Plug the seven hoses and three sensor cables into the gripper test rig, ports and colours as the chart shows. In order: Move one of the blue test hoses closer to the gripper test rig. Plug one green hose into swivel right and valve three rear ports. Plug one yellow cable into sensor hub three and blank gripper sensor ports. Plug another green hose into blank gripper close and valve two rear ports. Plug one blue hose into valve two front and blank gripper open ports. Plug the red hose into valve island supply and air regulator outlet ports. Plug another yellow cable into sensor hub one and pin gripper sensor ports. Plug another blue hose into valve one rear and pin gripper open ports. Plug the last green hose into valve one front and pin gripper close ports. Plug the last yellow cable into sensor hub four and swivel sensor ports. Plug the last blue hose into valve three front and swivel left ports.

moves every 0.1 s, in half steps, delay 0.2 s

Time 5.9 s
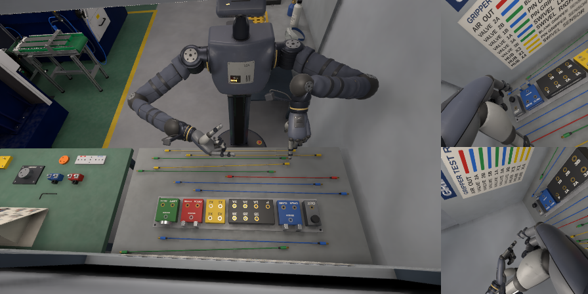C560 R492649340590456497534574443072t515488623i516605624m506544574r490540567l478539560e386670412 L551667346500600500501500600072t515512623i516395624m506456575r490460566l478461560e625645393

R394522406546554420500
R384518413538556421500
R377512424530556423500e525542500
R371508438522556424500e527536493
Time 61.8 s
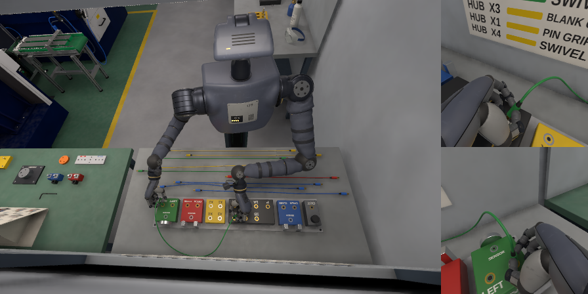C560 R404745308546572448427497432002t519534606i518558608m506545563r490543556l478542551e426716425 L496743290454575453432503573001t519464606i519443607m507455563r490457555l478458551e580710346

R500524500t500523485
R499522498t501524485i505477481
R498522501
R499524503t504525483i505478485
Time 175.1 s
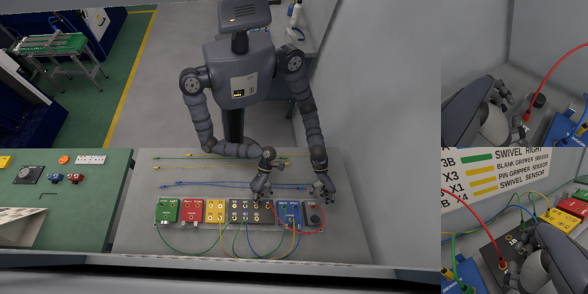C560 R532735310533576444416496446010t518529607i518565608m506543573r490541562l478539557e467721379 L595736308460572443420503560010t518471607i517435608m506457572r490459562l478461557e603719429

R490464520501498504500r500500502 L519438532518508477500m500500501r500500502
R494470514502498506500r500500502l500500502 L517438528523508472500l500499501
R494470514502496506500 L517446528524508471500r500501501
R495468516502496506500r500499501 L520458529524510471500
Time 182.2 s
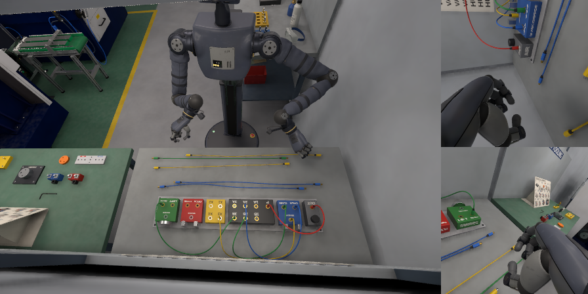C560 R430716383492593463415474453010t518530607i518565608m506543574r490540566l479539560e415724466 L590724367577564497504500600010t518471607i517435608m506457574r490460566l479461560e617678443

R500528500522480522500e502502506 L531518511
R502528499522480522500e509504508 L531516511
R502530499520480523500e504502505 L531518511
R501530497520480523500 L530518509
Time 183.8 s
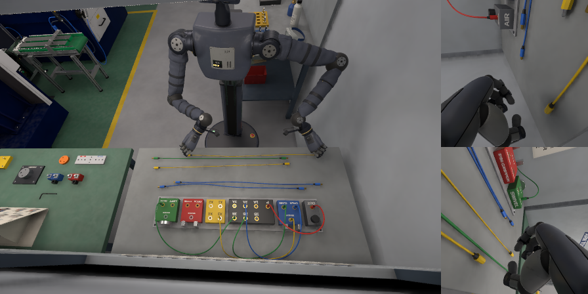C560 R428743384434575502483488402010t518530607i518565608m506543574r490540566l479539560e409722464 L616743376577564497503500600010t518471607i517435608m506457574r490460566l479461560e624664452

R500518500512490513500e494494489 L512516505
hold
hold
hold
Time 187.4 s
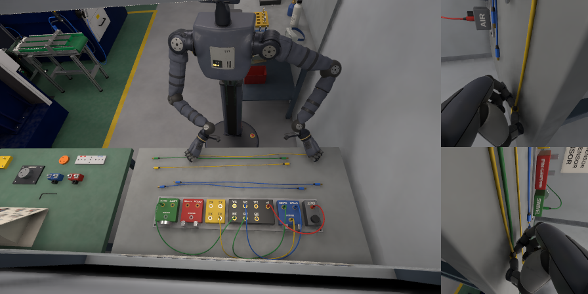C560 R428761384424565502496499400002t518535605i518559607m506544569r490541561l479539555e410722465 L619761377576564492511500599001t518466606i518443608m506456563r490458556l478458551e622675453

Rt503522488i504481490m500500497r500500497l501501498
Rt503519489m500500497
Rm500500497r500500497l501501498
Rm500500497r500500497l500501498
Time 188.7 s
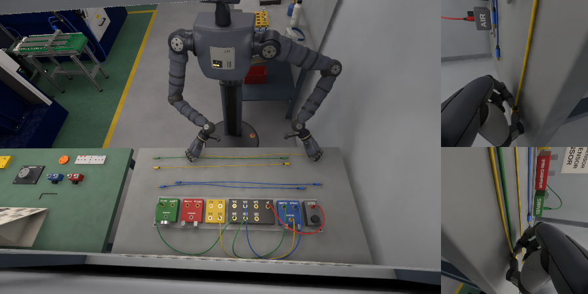C560 R429760384424565503496500400001t517536607i518559607m507544563r490542556l478541551e410723465 L619760377576564492511500599002t518466606i518443608m506455563r490457556l478458551e622674453

R496442480490510482500e493490483 L465440482491490518500t500492496i502509495r500499499
R493444473486512477500 L456444474488486523500
R490446470484516476500 L450446470488484527500
R490448470484516476500 L449448470488484527500m500500501
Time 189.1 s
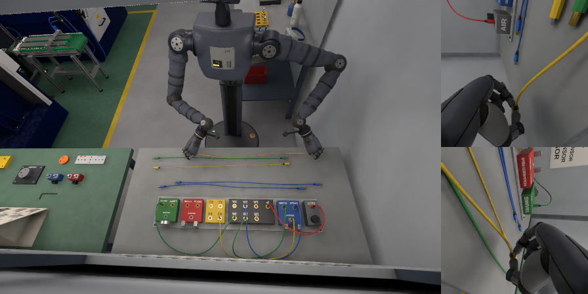C560 R428748381430572502491495401001t517536607i518558607m507544563r490542556l478541551e409721462 L613748374570571492505506600002t518466606i518443608m506455562r490456555l478458550e624667452

R490448470483516474500 L449450470488484527500r499501501l500500501
R492448469483514474500 L449450472486482528500
R492450469484514476500 L451450472486484528500
R490450470484516476500 L450450470488484527500
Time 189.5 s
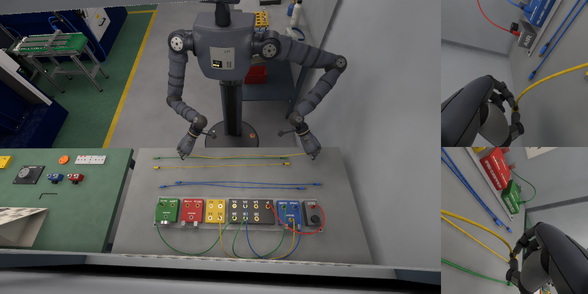C560 R427737374446584500477486404001t517536607i518558607m507544563r490542556l478541551e410720459 L601737367554584493490515598002t518466606i519443608m506455562r490457555l478458550e623666450

R490450470483516474500 L450450470488484527500
R491450471483514474500e505490477 L451450472486484528500e490518480
R489450472484514476500 L450452474486484528500e486520477
R489450472484516476500 L450450474488484527500
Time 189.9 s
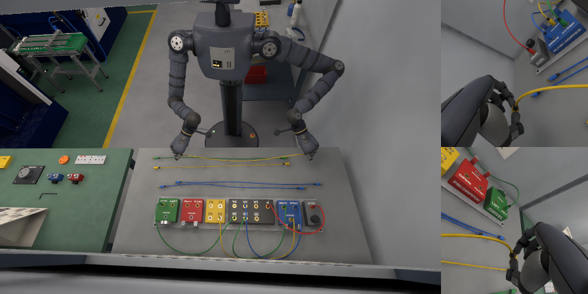C560 R426727368461592496464481409001t517536607i518558607m507544563r490542556l478541551e412719454 L591727362539592490476521595002t518466606i519443608m506455563r489457556l477458551e622670447

R491452471483516474500e493480473 L451452472488484527500
R490452470483514474500e487476473 L451452472486484528500
R491462478488512481500e498486480 L462464479490488522500
R497482490 L482482491495494510500
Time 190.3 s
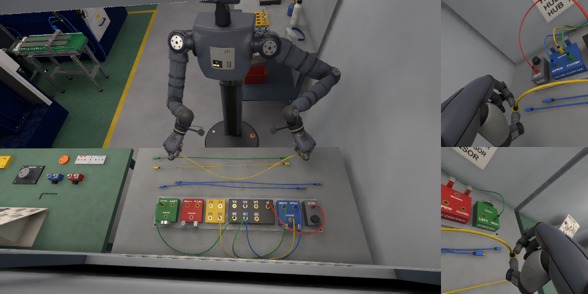C560 R424717361479597487450478416001t517536607i518558607m507544563r490542556l478541551e413716449 L579716355520597484459523588002t518466606i519443608m506455563r489457556l477458551e618676442

hold
R501500502500500500500
hold
hold
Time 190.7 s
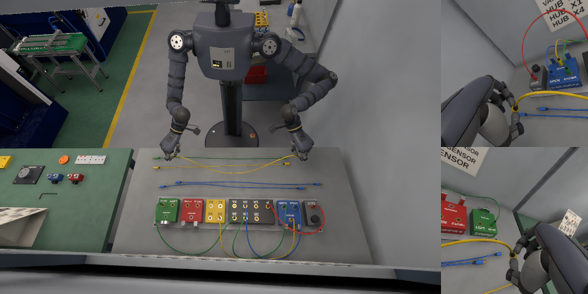C560 R424712358487598483443478420001t517536607i518558607m507544563r490542556l478541551e412714446 L574711352511597480452523585002t518466606i519443608m506455563r489457556l477458551e615679439

hold
hold
hold
hold
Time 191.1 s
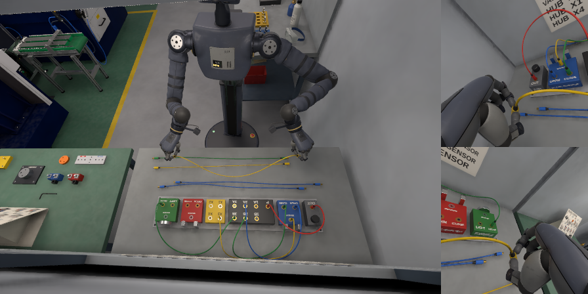C560 R423712358487598483443478420001t517536607i518558607m507544563r490542556l478541551e412714446 L574712352512597480452523585002t518466606i519443608m506455563r489457556l477458551e615679439

R498500501
B502500499
B510500496
B522500491
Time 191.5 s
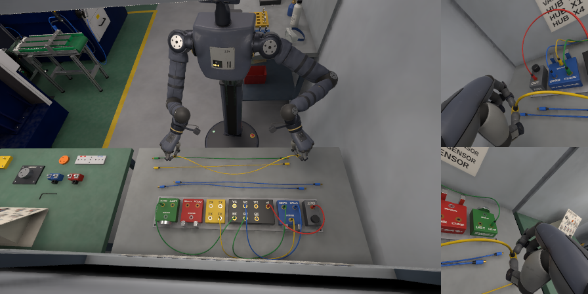C560 R423712358487598483443478420001t517536607i518558607m507544563r490542556l478541551e412714446 L574712352512597480452523585002t518466606i519443608m506455563r489457556l477458551e615679439

B535500486
B547499481
B555499478
L494502494502500499500 B558499478
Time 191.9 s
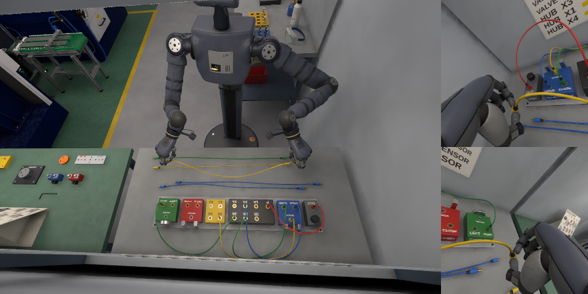C560 R417711349486598483441478422001t517536607i518558607m507544563r490542556l478541551e409714439 L568711339511597479455524586002t518466606i519443608m506455563r489457556l477458551e612679428

R498500501 B558499477
B555499478
L501498504 B548499481
B538499485
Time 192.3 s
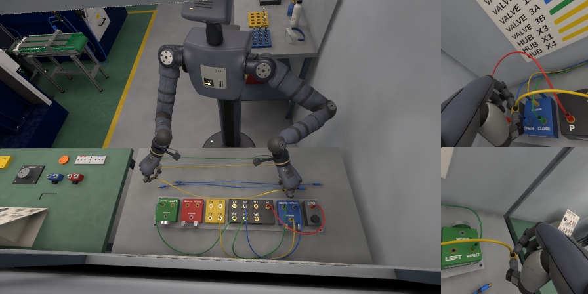C560 R401712329485598484436478427001t517536607i518558607m507544563r490542556l478541551e400714420 L550712308510597479461523589002t518466606i519443608m506455563r489457556l477458551e602679394

B526499491
R504496507 L503496510 B512500497
hold
hold
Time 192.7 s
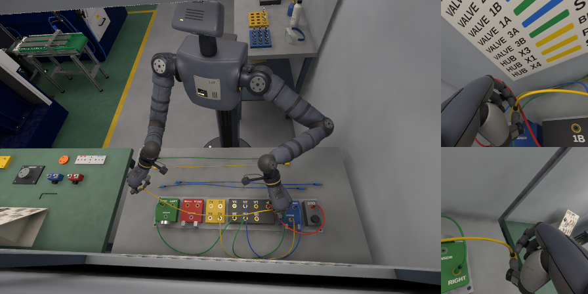C560 R391713317485598485433479429001t517536607i518558607m507544563r490542556l478541551e393714408 L539712291509597479465523591002t518466606i519443608m506455563r489457556l477458551e593679372

hold
hold
L498502494
hold
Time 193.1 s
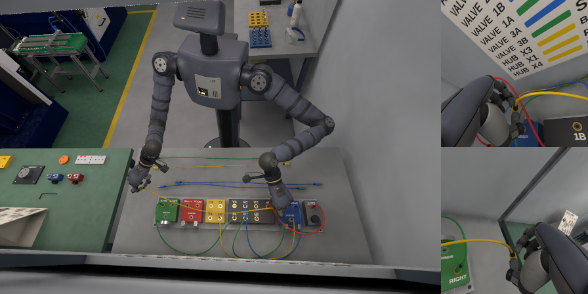C560 R392712319485598484433478429001t517536607i518558607m507544563r490542556l478541551e393714407 L540711293509597479464523591002t518466606i519443608m506455563r489457556l477458551e593679372

hold
hold
hold
hold
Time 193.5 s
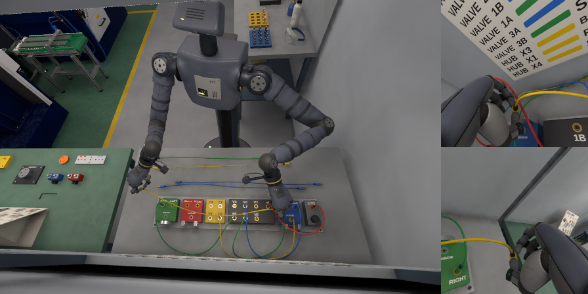C560 R392712318485598485433478429001t517536607i518558607m507544563r490542556l478541551e393714407 L540712292509597479465523591002t518466606i519443608m506455563r489457556l477458551e593679372

hold
R513492488493504490500e499494492 L480492502495490512500
R526484477485508480500e499488484 L461484504491482524500
R531480471482508476500e498486480 L454482502488480527500
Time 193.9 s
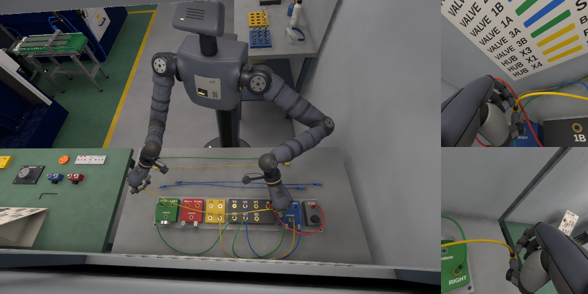C560 R392712318486598484432479430001t517536607i518558607m507544563r490542556l478541551e393714407 L540711292508597478463523590002t518466606i519443608m506455563r489457556l477458551e593679372

R530482469482508476500e498488482 L454482500488478527500
R530482469484510476500e501488483 L453482503490478528500
R531480471484510476500e501488483 L453484503490480528500
R531482471482508476500e498490486 L455484504488480527500
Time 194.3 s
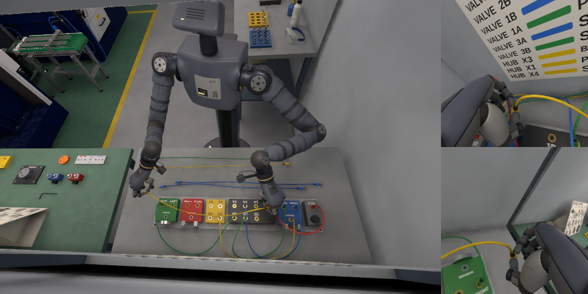C560 R400708311501596472424483437001t517536607i518558607m507544563r490542556l478541551e393711404 L529707292492595470445521581002t518466606i519443608m506455563r489457556l477458551e587686369

R529482472482508476500e498490488 L455482504488478527500
R529482472481510474500e498490488 L453482503490478528500
R531484471481510474500e500490487 L451486503490480528500
R536492468482510476500e498488488 L449488504488480527500
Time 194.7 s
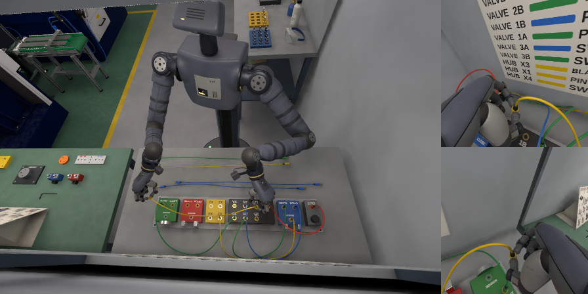C560 R407703304516590459417489445001t517536607i518558607m507544563r490542556l478541551e393709400 L518703292478589459429513569002t518466606i519443608m506455563r489457556l477458551e578694366

R545502465483510478500e498488488 L445492505490482526500
R558530465484510484500e500488487 L441508506492492521500
R567558468488510489500e513498489 L442524508494500514500i501510494l501500500
R564576476494508494500e533514498 L451532509498506507500
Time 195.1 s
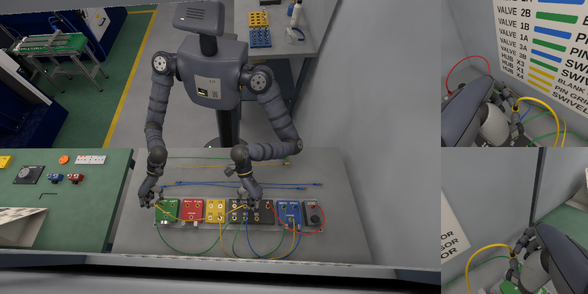C560 R417703296527579445412497453001t517536607i518558607m507544563r490542556l478541551e393706397 L506701293466579449418503557002t518466606i519443608m506455563r489457556l477458551e566702363

R559584487497506499500e544524505 L460534513501512502500
R550582499496504501500e540526513 L468530517500512500500
R540580508496504501500e533526519 L474524519498510501500
R532578515498504501500e528524523 L477522520498510501500
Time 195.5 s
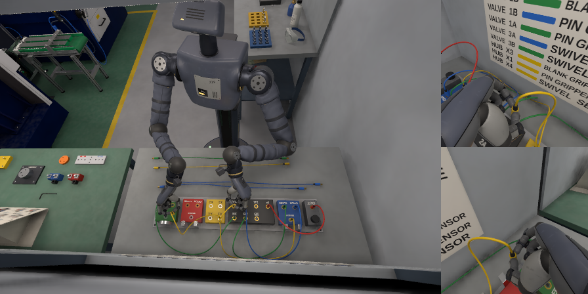C560 R430720291526576440409498458001t517536607i518558607m507544563r490542556l478541551e399708396 L495708295460577450421500562002t518466606i518443608m506455563r489457556l478458551e560707364

R525574519498504501500e524522522 L481520521500508500500
R514544512 L489510512
R506514505
L500500500
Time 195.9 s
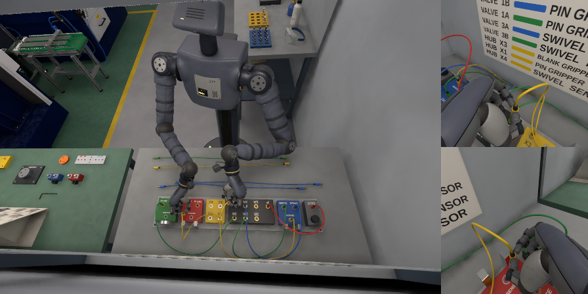C560 R437736294524575438408497461001t517536607i518558607m507544563r490542556l478541551e406713401 L490712299457576452425500567002t518466606i518443608m506455563r489457556l478458551e560709367

hold
hold
R517516493
R531534486503502501500
R528534489
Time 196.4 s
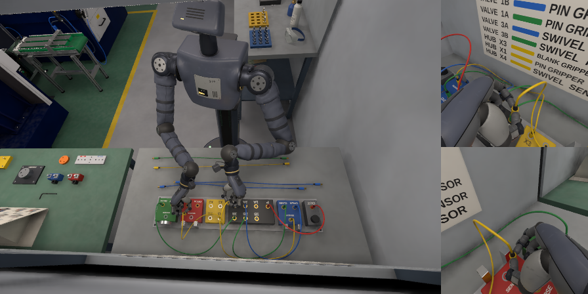C560 R437737294524575438408497461001t517536607i518558607m507544563r490542556l478541551e406714401 L490712299457576452425500567002t518466606i518443608m506455563r489457556l478458551e560709368

R513524496500500500500
R504516501
R499512503
R498508501
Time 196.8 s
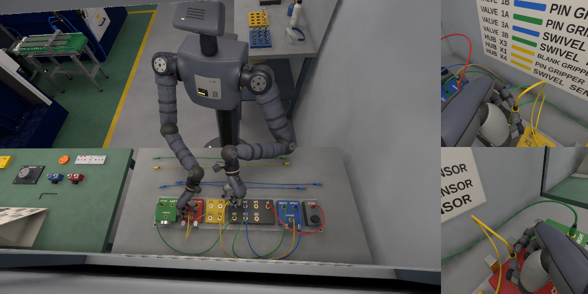C560 R442743292523576439408497461001t517536607i518558607m507545563r490542556l478541551e412714400 L490713299457576452425500567002t518466606i518443608m506455563r489457556l478458551e560709368

R498510501
R498514501 L502502499
R496514499t502515491i503487493m500501499r500501500
R498506501
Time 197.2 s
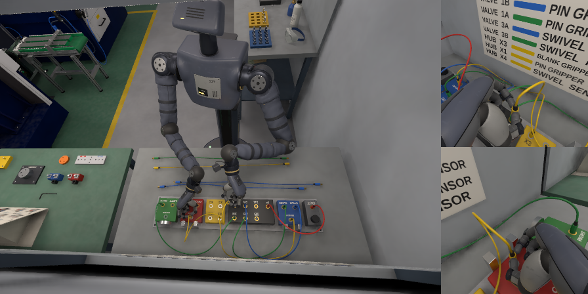C560 R442745292523575439408497461001t518536607i518558607m507545563r490542556l478541551e412714400 L490712299457576452425500567002t518466606i518443608m506455563r489457556l478458551e560709368

R501500502t499498503i499501504m500499511r500498510l501498508
Rt500499502i500500503
Rt501505497i501495498m500499508r500499507l501499506
R500500500t502515491i503487491m500500499r500501499l500500499
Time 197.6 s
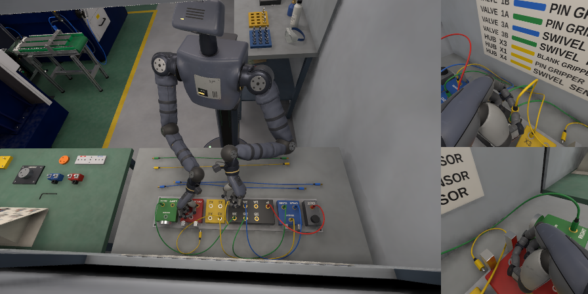C560 R442747292523576439408497461000t518542605i519552606m507545564r490542558l478541553e412715400 L490713299457576452425500567002t518466606i518443608m506455563r489457556l478458551e560709368

Rt503519487i504484488r500500497l501500497
Rt502516490i503487491r500500498l500500498 L499492498499502498500
R499496503t502508493i502493494m499500500l501500500 L495456491491510492500
R498490507t501496499i500505499m499500502r500500502l500500502 L491418484484518484500
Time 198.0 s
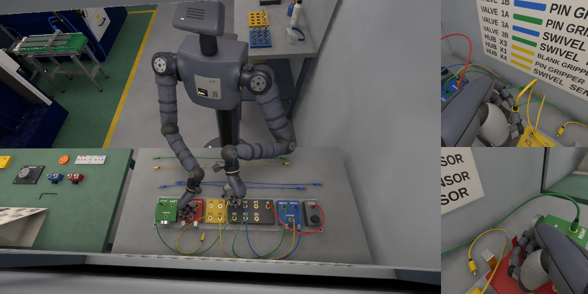C560 R442747292523576439408497461000t518542606i519552607m507543571r490541564l479539557e412715400 L490713299457576452425500567002t518466606i518443608m506455563r489457556l478458551e560709368

R494478513t500487502i499513501 L487400479481524479500e501456451
R490466520t499486503i498514502m500500502r500500502 L487398479481524479500e505450450
R489448531m500500502r500500502l500500502 L487398479481524481500e502450453
R487438540501498502500t500496500m500500502 L488400481481524481500e501450458
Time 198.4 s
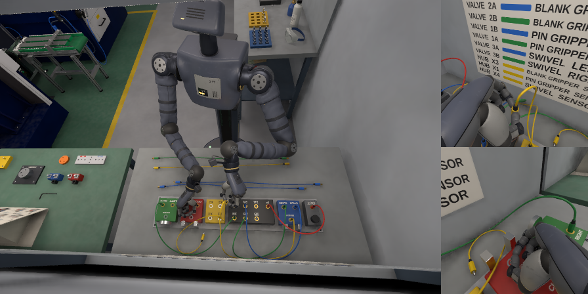C560 R441745294523576439408497461000t518539605i519556606m506543572r490540564l479539558e411715401 L489698296459576449435515574002t518466606i518443608m506455563r489457556l478458551e560703360

R487444544504490511500 L490400480481524481500e502448461
R489456543507484523500 L489400478481524481500e504446465
R491462543509480527500 L489398478481524479500e500444466
R491464545509478527500 L489400478481524479500e501446470
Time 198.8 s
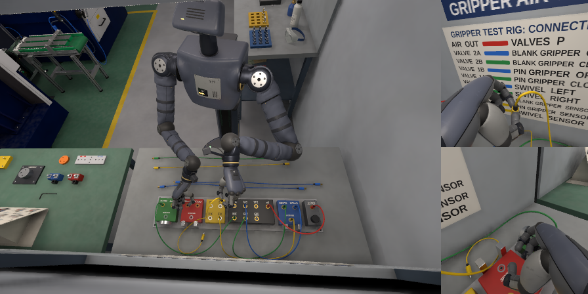C560 R439734300523576439409495460012t517528607i517566608m506543574r490540566l479539559e405716405 L486678292461575446451532581002t518466606i518443608m506455563r489457556l478458551e560692351

R491464545510478526500t500501499 L487400479481524481500e502446472
R491464545510478526500 L488398481480522483500t500491496i502511493e500444475
R491462545509480529500t500501500 L486400483481518487500
R491464545509480529500 L482402485484516490500t501489495i503512492
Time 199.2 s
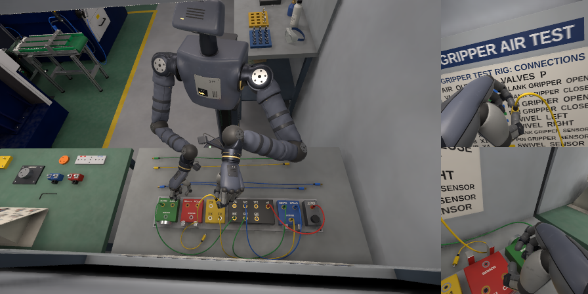C560 R437726311516584448418481445011t518528607i517566608m506543574r490540566l479539560e396714406 L484656286463573443473550582002t518466606i518443608m506455563r489457556l478458551e560679344

R488468542509478527500 L479404486487512492500t501492496i502510493
R485472538509478527500 L477408488488508495500
R477480534510480526500 L474410491489506497500
R471488528510480526500e451472505 L475410493489506499500i502510494e467446481
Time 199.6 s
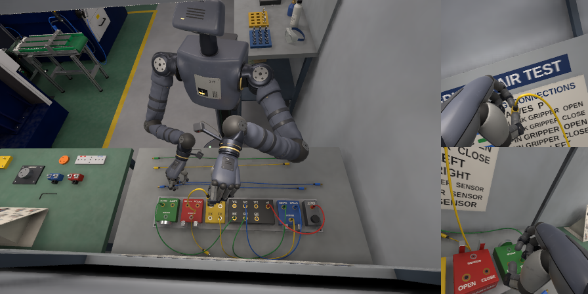C560 R434718321505589455434469432010t518529606i517566608m506543574r490540566l479539560e387711407 L480633282462570439489562577002t518466607i518443608m506455563r489457556l478458551e556667338

R466496524509478527500 L475410493490506501500e465444484
R460502519509478527500 L474410491488504502500e464448486
R455506518510480526500 L474410491487504500500e463444489
R455506516509480527500 L474408491489506499500t500491496i502511493
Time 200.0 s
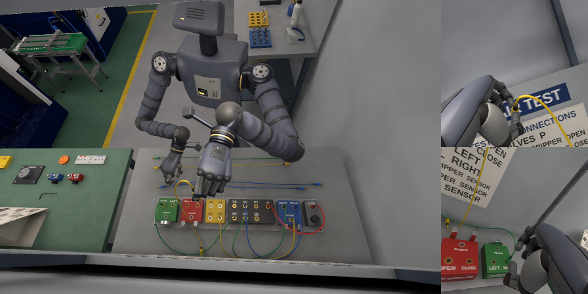C560 R427714329491592462456462419010t518529607i517566608m506543574r490540566l479539560e377705409 L474610280460565435495569572002t518466606i518443608m506455563r489457556l478458551e548656333

R455508516509478527500 L475408493489506499500t501489495i503512492
R455510516509478527500 L475410493489504499500t501487493i503514490
R455508516509480527500 L475410493489504499500t502485492i504516489
R455508518509480527500 L475410493487504500500t502483491i504517488
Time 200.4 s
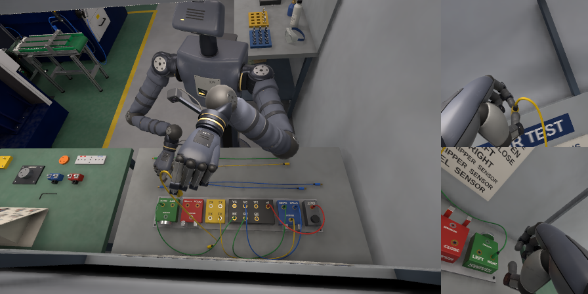C560 R417716333478591466478461411010t518529607i517566608m506543574r490540566l479539560e366699414 L468590278458560432498575566002t518466607i518443608m506455563r489457556l478458551e539643331

R455510518510478526500e458458534 L476410491487504500500t502481489i504519486
R455510516510478526500e461456536 L476410491489504499500
R455508516509480527500e465462536 L475410493489506499500
R455510518509480527500e468466538 L477416495490506501500
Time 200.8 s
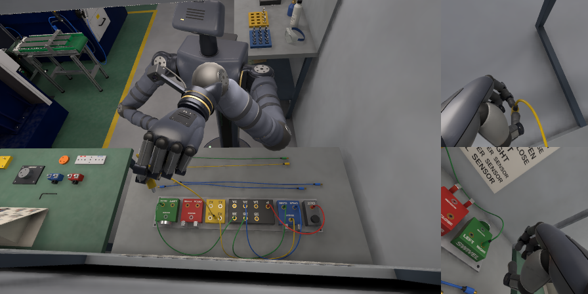C560 R406718337464588467501465406010t518529607i517566608m506543574r490540566l479539560e356691422 L462570276456555428501580560002t518466607i518443608m506455563r489457556l478458551e530629333

R455508516508478525500e470464537 L487448498
R455508516508478525500e472464538 L496482499496500501500
R455510518509480527500e475464540 Lt502483490i504517487
R455510518509480527500 Lt501487494i503514491m500500499r500499499l500500499
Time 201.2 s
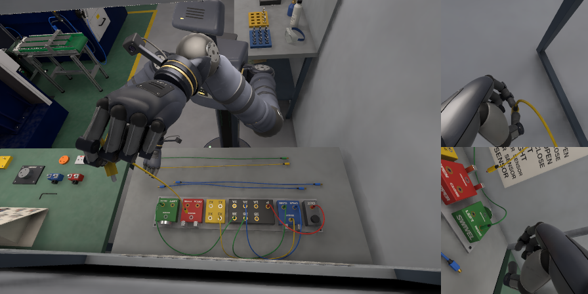C560 R395719340453581466522474406010t518529607i517566608m506543574r490540566l479539560e349683430 L457553274454551427504583555002t518466607i519443608m506455563r489457556l478458551e523617337

R455510516509478527500 Lt501492496i502510494
R455510518509478527500
R454510519509480527500
R455510518508482525500 L501500502m500500501
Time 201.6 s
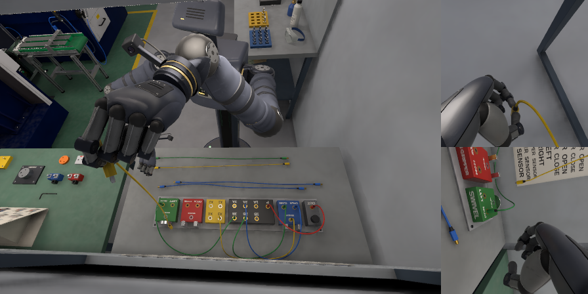C560 R385721344442572462542487410010t518529607i517566608m506543574r490540566l479539560e344675439 L458553274454550426504584555002t518466607i518443608m506455562r489456555l478458550e523617337

R474506510505488515500
hold
hold
hold
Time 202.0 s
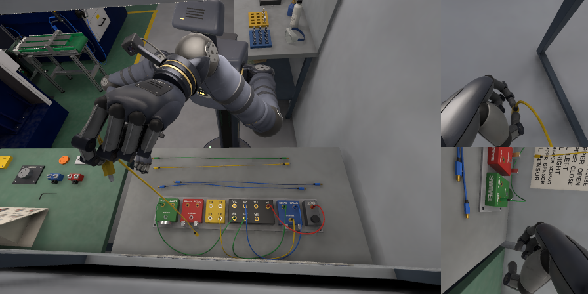C560 R376723347436564458554499416010t518529607i517566608m506543574r490540566l479539560e342670445 L457553274454550426504584554002t518466606i520443608m506455562r489456555l478458550e523617337

R500498500
hold
hold
hold
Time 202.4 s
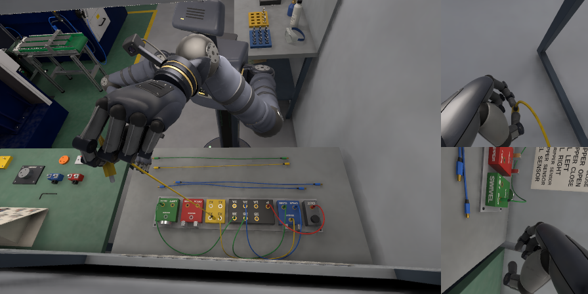C560 R376723347436564458555500416010t518529607i517566608m506543574r490540566l479539560e342670445 L458553274454550426504584554002t518466606i520443608m506455563r489456555l478458550e523617337

hold
hold
hold
hold
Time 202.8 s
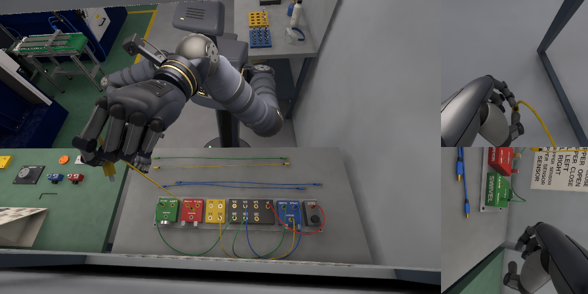C560 R376723347436564458555500416010t518529607i517566608m506543574r490540566l479539560e342670445 L458553274454550426504584554002t518466606i520443608m506455563r489456555l478458550e523617337

hold
hold
hold
hold
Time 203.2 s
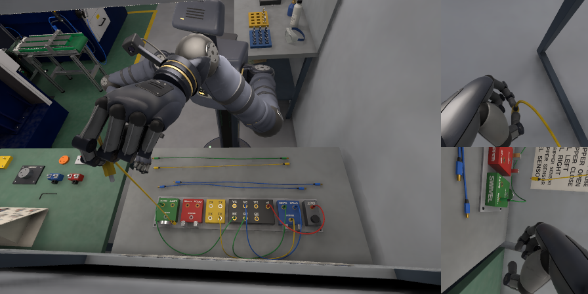C560 R376723347436564458555500416010t518529607i517566608m506543574r490540566l479539560e342670445 L458553274454550426504584554002t518466606i520443608m506455563r489456555l478458550e523617337

hold
hold
hold
hold
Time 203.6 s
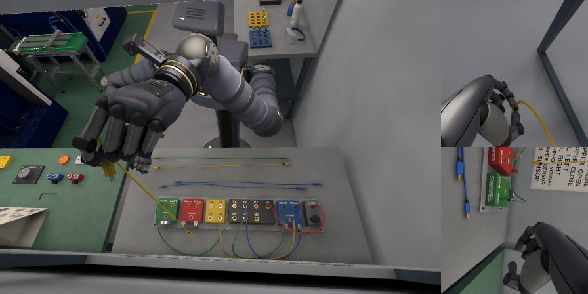C560 R376723347436564458555500416010t518529607i517566608m506543574r490540566l479539560e342670445 L458553274454550426504584554002t518466606i520443608m506455563r489456555l478458550e523617337

hold
hold
hold
hold
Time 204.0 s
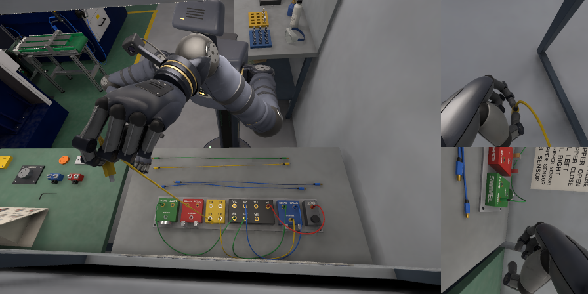C560 R376723347436564458555500416010t518529607i517566608m506543574r490540566l479539560e342670445 L458553274454550426504584554002t518466606i520443608m506455563r489456555l478458550e523617337

hold
hold
hold
hold
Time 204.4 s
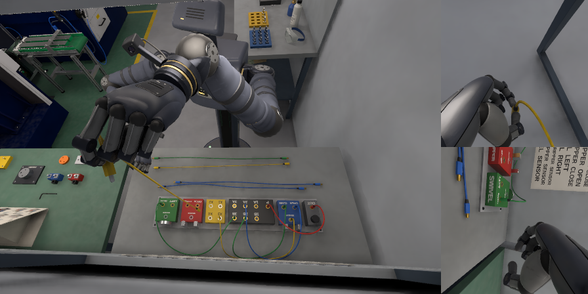C560 R376723347436564458555500416010t518529607i517566608m506543574r490540566l479539560e342670445 L458553274454550426504584554002t518466606i520443608m506455563r489456555l478458550e523617337

hold
hold
hold
hold
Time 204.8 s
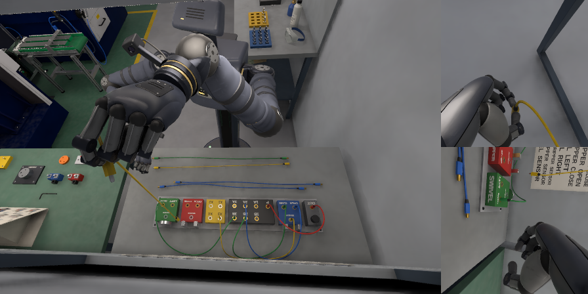C560 R376723347436564458555500416010t518529607i517566608m506543574r490540566l479539560e342670445 L458553274454550426504584554002t518466606i520443608m506455563r489456555l478458550e523617337

hold
hold
hold
hold
